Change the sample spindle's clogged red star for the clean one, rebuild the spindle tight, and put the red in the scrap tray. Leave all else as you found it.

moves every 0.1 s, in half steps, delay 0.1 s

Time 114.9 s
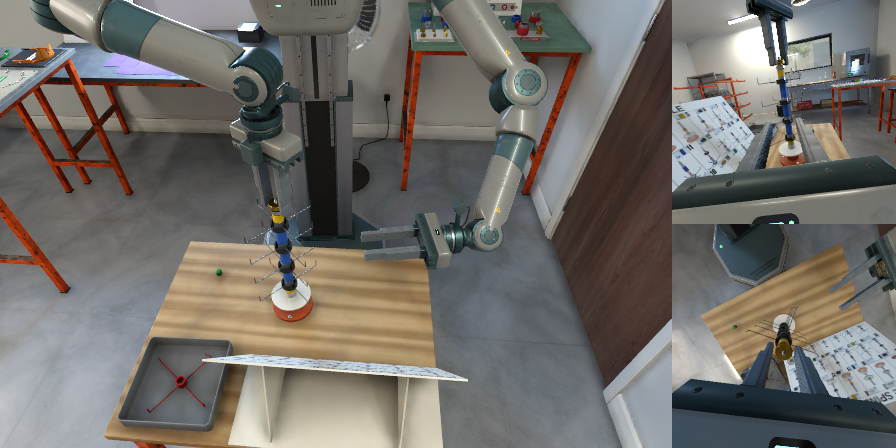C545 R468640404500600500589500455039e391549434 L511672406400500491491500600044e600616474

R498498501500360500500
R498498501500360500500e504498499
R500498503499360498500
R500498503499362498500
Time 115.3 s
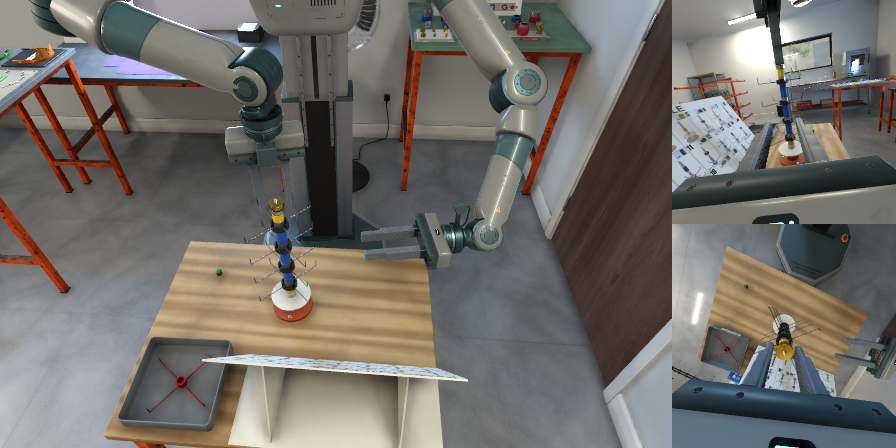C545 R468640404500600500589500546039e391549434 L511672406400500491491500600044e600616474

R498498504500362500500
R497498502500362500500
R498498501500360500500
R498498501500360500500e500504500
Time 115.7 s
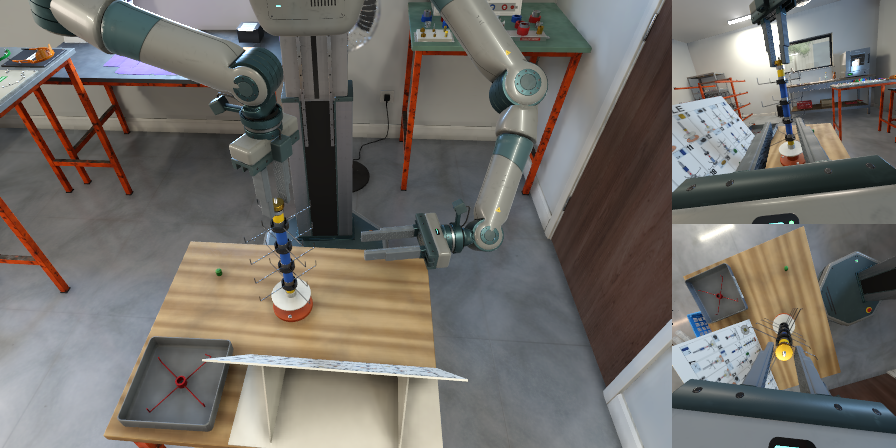C545 R468640404500600500536500593039e391550434 L511672406400500491491500600044e600616474

R497498502500360500500
R498498504500360500500
R498500504500360500500
R498500504500360500500e504500499
